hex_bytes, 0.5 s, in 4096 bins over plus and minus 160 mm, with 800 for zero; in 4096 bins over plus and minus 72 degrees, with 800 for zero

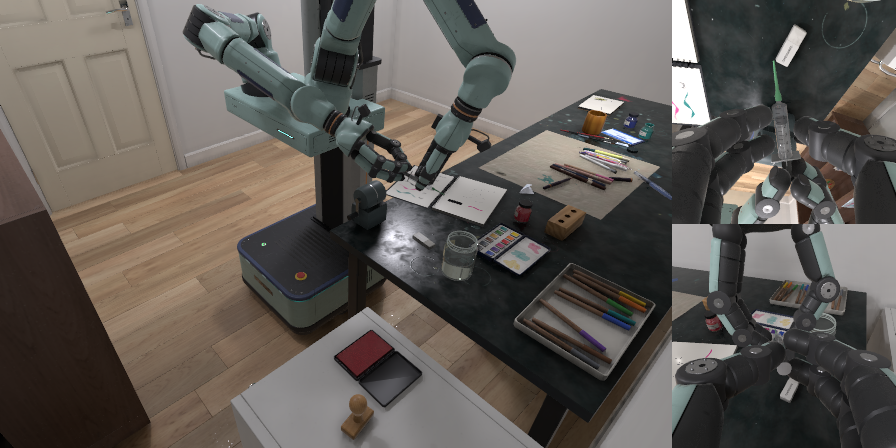R 151 499 910, 81 40 -43, -49 8 -87, 0, tips 0 -10 177, 15 9 177, -15 13 178. L 204 518 889, -33 94 11, -38 -3 -92, 18, tips 0 21 177, 15 -20 178, -15 -20 178. Camera 1443, -1 59 81, 100 1 0

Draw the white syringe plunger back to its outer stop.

800800800800800800FFF80080C7FC800800800800800800801800805800800800FFF8007EC80280080F80380083A802
